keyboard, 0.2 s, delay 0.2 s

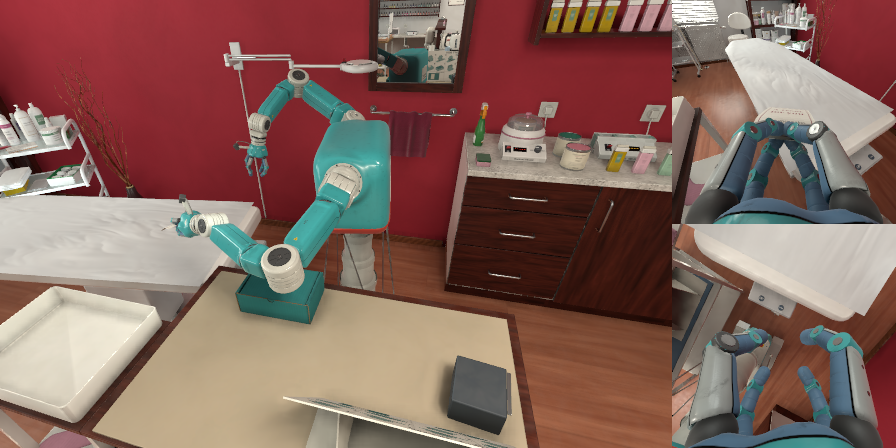R -373 636 1381, -22 97 -8, 44 17 88, 51, tips 0 -32 123, 32 0 123, 0 32 123, -33 0 123. L -539 613 948, -77 33 55, 23 -67 71, 0, tips 0 6 122, 7 0 122, 0 -6 122, -7 0 121. Base. Camera 817, -2 56 83, 100 4 0

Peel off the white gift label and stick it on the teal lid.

R> d1 L> d1 r1 B -3 -2 1.9
